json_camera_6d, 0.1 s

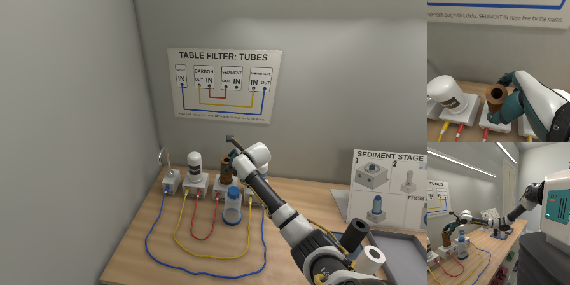R 57 94 857, -54 59 60, 32 -52 79, 69, tips 15 5 124, 23 89 126, 6 89 126, -10 40 66, -21 39 59. Base. Head -36 33. Camera 725, 0 -84 -55
{"arm": {"position": [0.057, 0.094, 0.857], "rotation": [-0.779, -0.621, -0.094, 0.319, -0.520, 0.792], "gripper": 0.069, "thumb": [0.015, 0.005, 0.124], "index": [0.023, 0.089, 0.126], "middle": [0.006, 0.089, 0.126], "ring": [-0.010, 0.040, 0.066], "little": [-0.021, 0.039, 0.059]}, "base": [0.000, 0.000, 0.000], "head": [-0.621, 0.575]}

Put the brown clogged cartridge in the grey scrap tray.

{"arm": {"position": [0.056, 0.095, 0.857], "rotation": [-0.778, -0.621, -0.094, 0.319, -0.520, 0.792], "gripper": 0.066, "thumb": [0.015, 0.011, 0.124], "index": [0.023, 0.083, 0.126], "middle": [0.006, 0.083, 0.126], "ring": [-0.010, 0.040, 0.066], "little": [-0.021, 0.039, 0.059]}, "base": [0.000, 0.000, 0.000], "head": [-0.621, 0.575]}
